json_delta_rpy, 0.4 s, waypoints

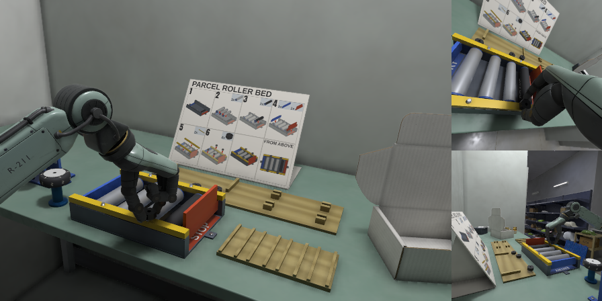R 504 -84 902, 0 0 -100, 95 -32 0, 9, tips 11 35 147, 22 74 149, 8 52 86, -13 48 76. Camera 15 -529 1283, 82 46 -35, 51 -86 6

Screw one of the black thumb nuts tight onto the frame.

{"arm": {"position": {"x": -1.7, "y": -3.1, "z": 0.9}, "rotation": {"roll": -0.2, "pitch": 0.4, "yaw": -6.3}, "grip": 0.00, "thumb": {"thumb_x": 16.4, "thumb_y": 37.9, "thumb_z": -15.4}, "index": {"index_x": 5.7, "index_y": -35.4, "index_z": -17.1}, "middle": {"middle_x": 0.0, "middle_y": 0.0, "middle_z": -5.4}, "ring": {"ring_x": 0.0, "ring_y": 0.5, "ring_z": -4.2}}}
